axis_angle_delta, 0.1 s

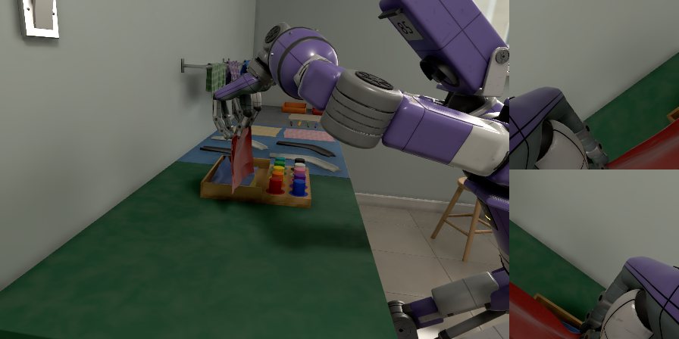R 638 -170 197, 2 3 -100, 100 5 2, 0, tips 16 34 123, 21 44 124, 5 42 123, -13 47 122. L 634 36 212, 2 3 -100, -100 0 -2, 0, tips 16 -31 124, 21 -44 123, 4 -43 123, -13 -47 122. Base. Camera 467 855 385, 12 -95 -29, -99 -14 6

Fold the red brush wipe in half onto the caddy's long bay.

right position: -0.3 -4.2 -0.1; rotation: 0.99 0.12 -0.06 0.4; thumb: 0.5 3.7 -1.9; index: -0.3 -2.1 -1.2; middle: 0.1 -0.8 -0.5; ring: 0.0 0.0 0.0
left position: -0.3 -4.1 0.2; rotation: 0.87 -0.50 0.00 0.7; thumb: 0.4 -3.9 -1.9; index: -0.3 2.1 -1.2; middle: 0.1 0.8 -0.5; ring: 0.0 0.0 0.0
base: 0.0 0.0 0.0
